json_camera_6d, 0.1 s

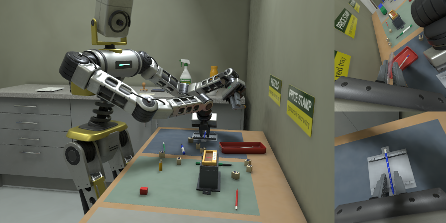R 177 106 1453, 10 70 71, 98 3 -17, 20. L 300 -26 1337, -3 69 -72, -53 60 60, 13. Base. Camera 1262, 0 -98 -20
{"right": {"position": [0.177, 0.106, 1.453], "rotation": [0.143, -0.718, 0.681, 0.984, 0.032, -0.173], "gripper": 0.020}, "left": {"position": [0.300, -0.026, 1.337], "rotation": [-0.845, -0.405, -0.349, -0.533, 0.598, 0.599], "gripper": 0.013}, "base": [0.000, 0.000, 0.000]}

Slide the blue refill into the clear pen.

{"right": {"position": [0.177, 0.106, 1.453], "rotation": [0.145, -0.718, 0.681, 0.984, 0.033, -0.175], "gripper": 0.000}, "left": {"position": [0.300, -0.026, 1.337], "rotation": [-0.845, -0.405, -0.349, -0.533, 0.597, 0.599], "gripper": 0.000}, "base": [0.000, 0.000, 0.000]}
